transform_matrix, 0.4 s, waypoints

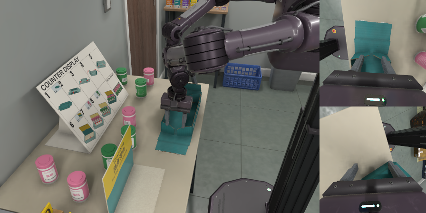R 435 -159 41, -36 13 -92, -87 32 38, 90. L 435 140 60, 1 0 -100, 100 -3 1, 53. Base. Camera 295 965 712, 20 -80 -57, -97 -24 0
right matrix: -0.345 -0.867 -0.359 0.435 -0.939 0.318 0.134 -0.159 -0.002 0.383 -0.924 0.041; gripper: 0.090
left matrix: 0.029 0.999 0.013 0.435 1.000 -0.029 0.001 0.140 0.001 0.013 -1.000 0.060; gripper: 0.053
base: 0.000 0.000 0.000

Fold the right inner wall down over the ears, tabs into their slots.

right matrix: -0.395 -0.868 -0.301 0.435 -0.919 0.371 0.134 -0.131 -0.004 0.329 -0.944 0.061
left matrix: 0.028 1.000 0.002 0.433 1.000 -0.028 -0.010 0.140 -0.010 0.002 -1.000 0.051; gripper: 0.054
base: 0.000 0.000 0.001
